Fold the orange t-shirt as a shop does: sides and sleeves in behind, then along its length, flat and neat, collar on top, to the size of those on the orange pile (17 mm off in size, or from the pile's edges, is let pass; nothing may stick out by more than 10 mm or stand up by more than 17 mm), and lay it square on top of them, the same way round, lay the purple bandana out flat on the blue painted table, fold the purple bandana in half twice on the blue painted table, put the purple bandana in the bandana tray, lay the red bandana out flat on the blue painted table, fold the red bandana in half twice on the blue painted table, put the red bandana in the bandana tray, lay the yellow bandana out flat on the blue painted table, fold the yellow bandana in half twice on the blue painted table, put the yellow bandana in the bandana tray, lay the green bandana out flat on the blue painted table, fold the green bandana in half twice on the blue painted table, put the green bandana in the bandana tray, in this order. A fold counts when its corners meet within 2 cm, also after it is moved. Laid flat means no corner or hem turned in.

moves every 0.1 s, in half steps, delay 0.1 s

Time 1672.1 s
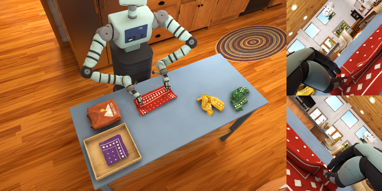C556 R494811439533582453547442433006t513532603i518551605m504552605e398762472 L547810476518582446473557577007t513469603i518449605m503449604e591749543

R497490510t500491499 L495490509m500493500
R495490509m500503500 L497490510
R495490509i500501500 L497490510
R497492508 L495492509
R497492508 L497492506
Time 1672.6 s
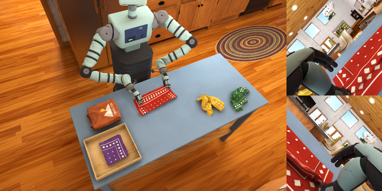C556 R493809442533582453547442433050t513508604i518570605m504570605e397762473 L546808478518582446473557577050t513492605i517429606m503430605e592750544

R497492506 L497492506
R497494506 L497494506
hold
hold
R500496502
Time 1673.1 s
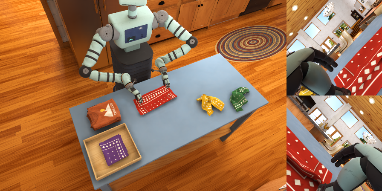C556 R492808443533582453547442433050t513508604i518570605m504570605e396762473 L545808479518582446473557577050t513493605i517429606m503430605e592750545

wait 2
R502496500504500501500t500504500i500497500m500497500 L500496500502498502500t500498500i500502500m500503500e499490492
R504496498509502505500t500510500i500491500m500492500 L502494498508498503500t500492500i500508500m500509500
R507494495513502508500t500513500i500488500m500488500 L501494492515496504500t500488500i500511500m500512500
R511494493516502512500t500512500i500488500m500488500 L502494488519494508500t500489500i500512500m500513500
R513494490520502514500t500507500i500495500m500495500e525468477 L506494483523492509500t500489500m500506500
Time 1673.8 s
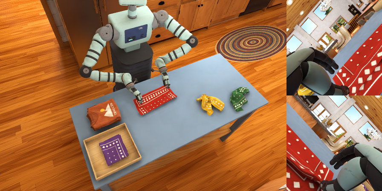C556 R493807442529587459549450428032t513517604i518561605m504562605e397760472 L545807478517587453469550581034t513485605i517437606m503439606e592747543

R515492488524502515500i500497499m500499499 L506494483526490511500t500496500i500506500m500505500
R515492488526502517500t500499500i500498500m500498500 L506494481526490513500t500496500i500504500
R515492488524502517500t500503500i500496500m500496500 L506494481526492511500t500497499i500503499m500503499
R515492488522502515500t500502500i500499500m500499500 L506494483525492509500t501491497i500507498m500504498e491466479
R515494490520502512500t501511498i500495499m500497499 L504494485521492509500t500498499i500502499m500501499e492470481
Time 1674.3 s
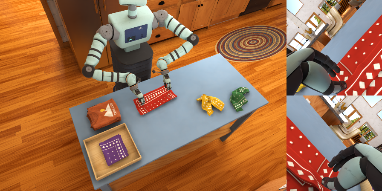C556 R497807439515596477553472420022t513521604i518556605m504557605e405751465 L547807474511596474459528587019t513477605i517445606m503445605e591740539

R513498490517502510500t500502500i500499500m500498500 L504498485517494508500i500499500m500500501
R511502489515502510500t500504499i500497500m500497500 L506502485515494508500t499503501m500499501
R513508488513502510500t499497501i500501501m500499501 L506508485515492508500i500498501
R513512490513502508500 L506510485513494508500
R511514491511502507500 L504512485511494507500
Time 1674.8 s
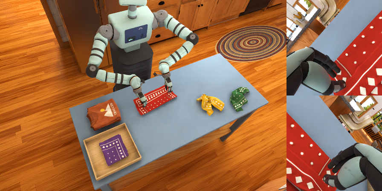C556 R500809436504600494553493415014t513527604i518553605m504553605e413747462 L548809469503600494451507587017t513476604i517446605m503446605e589735535

R511512491509502507500 L504512487511494505500
R507508493507502505500 L503508492507496505500
R504504498504500501500 L501504496504498503500
R502500502
R500498502500500500500
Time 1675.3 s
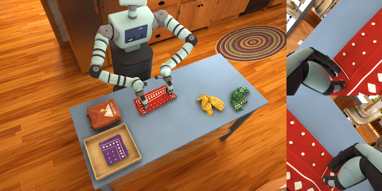C556 R502812434500600502552501415016t513525604i518554605m504554606e418747461 L549812466499600501448498585017t512476604i517446605m503446605e587736533

hold
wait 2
R500498502 L500500502
R499502504 L500502502
R499504504 L498506502
R499506506 L498508502
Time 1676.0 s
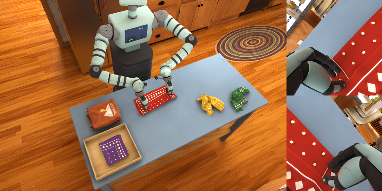C556 R502813434500600501552501415016t513525604i518554605m504554606e418747461 L549813466499600501448499585017t512476604i517446605m503446605e586736533

R499508506 L500508502
R499508504498500500500e506502501 L500508502
R499506504 L498506502
R499504504 L499504504
hold
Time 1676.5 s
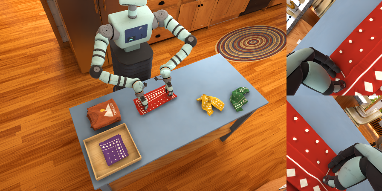C556 R502816435500600501552501415016t513525604i518554605m504554606e419748462 L549816466499600501448498585017t512476604i517446605m503446605e586738533

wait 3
R498498502 L500498502
hold
R500500502 L500500502
R500500502
R498500502 L500502502
R498502502 Lt500499500
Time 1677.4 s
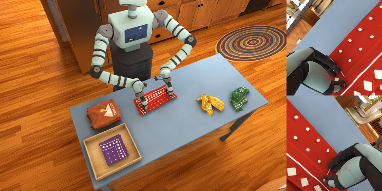C556 R502816435500600501552501415016t513525604i518554605m504554606e419749462 L549816466499600501448499585017t512476604i517446605m503446605e586739533

Rm500501499
R500502502 L500504502
Li501499500
L500504502500500500500
hold
Rm500500501
Rt500499501 Lm500499500
hold
Rt500498501 Lt501499500
Rt500498500 Lt501499501
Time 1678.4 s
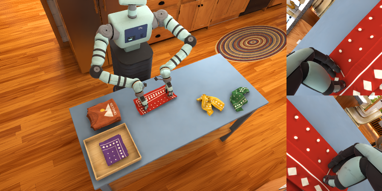C556 R502816435500600501552501415016t513525605i518554606m504554606e419749462 L549816466499600501448499585017t513475605i518446605m503446605e586739533

Rm500499500
Rt500495500i500502500m499501500 L498502502t501501501i500497501m500497501
R498502502 L498504502498500498500t501502500m500498500
R497502504498500498500t500493500i500505500m499504499 L497504504496500499500t501505500i499497500m500497500
R495502505t500493500i500505500m500505500 Lt501505500i499497500
R495502507t500491501i500507500m500506500 L497502506t501508500i499496499m500497500
Rt500491501i500506500m501503501 L497502506t501509501i500495500m500497500
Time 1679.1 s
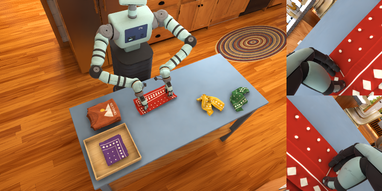C556 R502816435500600500552499415023t513522604i518557605m503558605e418749462 L549816467500600499448501585020t512475604i517443605m503443605e586739533

R497502506t500489500i500507499m500504500 L497502506t501511501i500494500m500496500
R497504506t500489500i500505500m500502500 L495502507t501511501i500497500
R497504506t501488500i500502500m500505500 L495502507t501512500i500497500m500496500
R497502508 L497502506t500511500
R495502509t501489500i500501500m500507500 L497504506t500511500i500497500m500496500
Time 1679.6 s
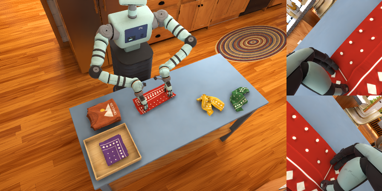C556 R501816436500600500552500415036t513514604i518564605m503562605e418749462 L548816468500600499448500585035t514485604i517437605m503438605e586739533

Rm500506500 L497502508
R497504506t500491500i500504500m500508500 L497502508t500509500i500496500m500495500
R497504506 L497502506
R497502506t500493500i500506500m501507500 L497502506t500508499i500496500m500495500
R497502506 L497502506m500495500
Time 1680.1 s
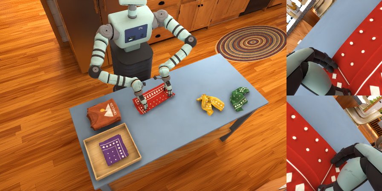C556 R500816437500600500552500415050t513506604i518568605m503570605e417750462 L547816469500600499448500585047t513493604i517433605m503433605e586739533

R497504506t500494500i500507500m500506500 L497502506t499507499i500496500m501493500
R497502506 L497502506t499504500i500496500
R497502506t500498501i500500501m500503501 L497504506m501495500
Rt500508500i500493500m500497500 Lt500497501i500503500m500501500
Rt500516500i500488500m500494500 Lt500490501i500507500m500504500
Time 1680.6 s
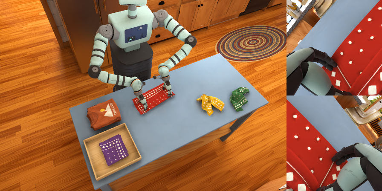C556 R500816438500600500552500415060t513502604i518574605m504575605e416750462 L547816470500600499448501585057t513498604i517429605m504427605e586740533

R498504502t501523498i499485498m500491499 Lt501484500i500511499m500507500
L500502502t501483500i500510499m500507500
Rt501513499i500493499m500494500 Lt501487500
Rt500504499i500497500m500495500 Lt500493499i500504500m500505500
Rt500500501m500496501 Lm500504500
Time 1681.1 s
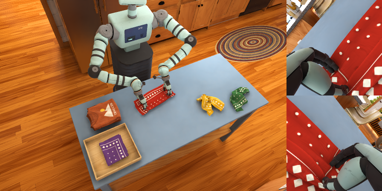C556 R500816438500600500552500415028t513522603i517558604m504566604e416750463 L547816470500600500448500585035t513485605i517440604m504435605e586740533

Rt500499501i500499501 Lt500498499m500504500
Rt500499501i500500501m500498501 Lt500499500
Rm500498500
Rm500497500 Lt500500501
Rt500499500
hold
Lm500501500
Rt500498500 Li500500501
R498504502t500495501i500504501m500503501 L499504504500500498500t500503500i500495501m499497501
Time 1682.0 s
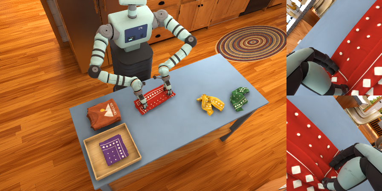C556 R500816438500600500552499415026t513520604i517557605m504561605e416750462 L547816470500600500448500585031t513485604i517442605m504440605e586740533

R497502504t500496501i500505500m500502500 Lt500501500
R497502506t500490501i500511500m500508500 L497504506t500508500i500488500m500490500
R497504504t500496501i500505500m500502500 Lt499502500i500496500m500497500
R497504506t500489500i500508500m500507500 L497504506t499509501i501491500m500492500
R497504506t499492500i500501500m500502500 L497504506t499506500i501497500m500498500
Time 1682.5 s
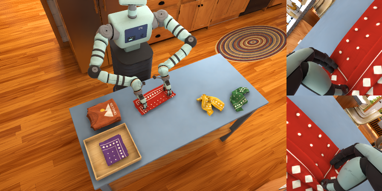C556 R500816438500600500552499415036t513517604i517565605m504566605e416750463 L546816470501600500448501585040t513486604i517433605m503433605e586740533

R497504506t499485500i500506500m499508500 L497504506t500513500i500493500m500493500
R497502506t500489500i500501500m499503500 L497504508t500509500i500499500m500499500
R497502506t500484500i500507500m499509500 L497504508t500514500i500495500m500494500
R497502506t500490500i500502500m500505500 L497504506t500510500i500499500m500497500
R497502506t500486499i500508500m500510500 L497504506t500515499i500493500m500490500
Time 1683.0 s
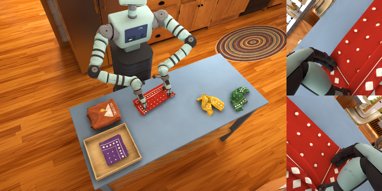C556 R499816439500600500552500415051t512507604i517570605m503571605e415750463 L546816471500600500448501585051t512493604i518428606m503429605e586740534

R497502506t500490499i500504500 L497504506t500511499i500497500m500493500
R497502506t501486498i500509500m500513499 L497502506t501515498i500492500m500488500
R497502504t501491498i500508499 L497502506t501510498m500489500
Rt501489497i501513499m501515499 Lt501511496i500490499m500484499
R499500504t500501500 L499502504t500504499i500495500
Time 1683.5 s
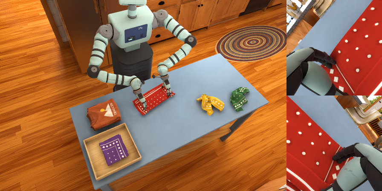C556 R498816441500600499552499415079t513490603i517580605m503584604e414750463 L545816472501600499448501585079t513511603i518419606m503419605e586740534

R499500506t500500501i501511497m501512499 L497502506t499500500i500493498m500486498
Rt500503501i500506497m500508499 L497500506t499496501
R499498504i500502499m500505500 Lt500496502
Ri499498501m500498501 Lm500503501
Rm500493502 Lt500497501i500497499m500507502
